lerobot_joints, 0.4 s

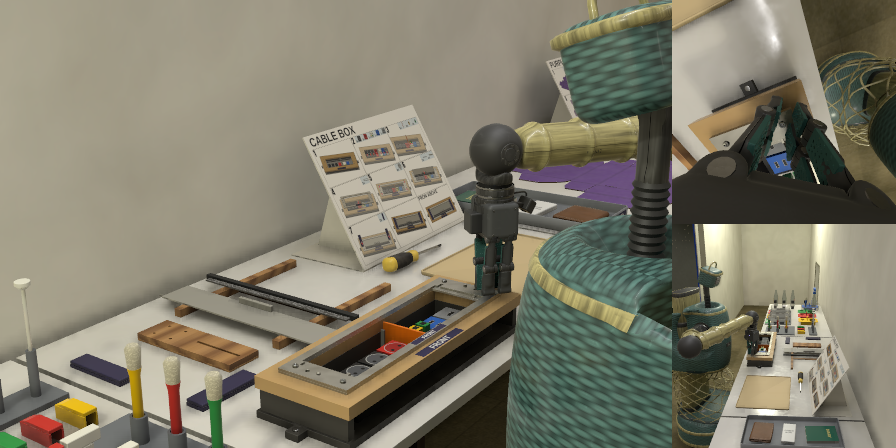R joints 117 58 85 136 113 93 11, 474 -180 95, -1 0 -100, -92 38 0, 17. Torso joints 366. Base. Camera -621 964 698, 77 -57 -30, -60 -80 -2
{"j1.pos": 117.1, "j2.pos": 57.7, "j3.pos": 85.5, "j4.pos": 136.2, "j5.pos": 113.5, "j6.pos": 92.6, "j7.pos": 10.9, "grip.pos": 15, "t1.pos": 366.4, "forward.pos": 0.0, "left.pos": 0.0, "turn_left.pos": 0.0}

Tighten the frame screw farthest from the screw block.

{"j1.pos": 114.2, "j2.pos": 57.7, "j3.pos": 88.2, "j4.pos": 135.7, "j5.pos": 112.5, "j6.pos": 94.0, "j7.pos": -17.7, "grip.pos": 0, "t1.pos": 366.0, "forward.pos": 0.1, "left.pos": 0.1, "turn_left.pos": 0.0}
